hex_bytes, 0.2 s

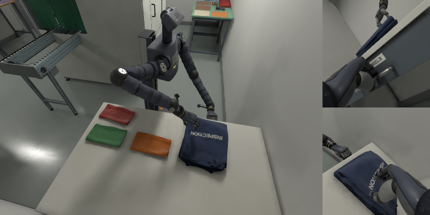R 178 815 568, 9 100 -1, 99 -9 -13, 36, tips 15 22 124, 21 72 125, 4 72 125, -12 72 122, -28 75 109. L 385 1049 719, -11 56 -82, 9 83 55, 0, tips 15 -39 124, 19 -50 123, 4 -48 125, -12 -54 122, -28 -54 109. Base. Camera 1767, -1 75 66, 100 1 0

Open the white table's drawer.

800800800800800800A1D8008008008008008008008008008008008008008008007FE8097F7800800800FFA800800800800800800800800800800800800800800800800800800
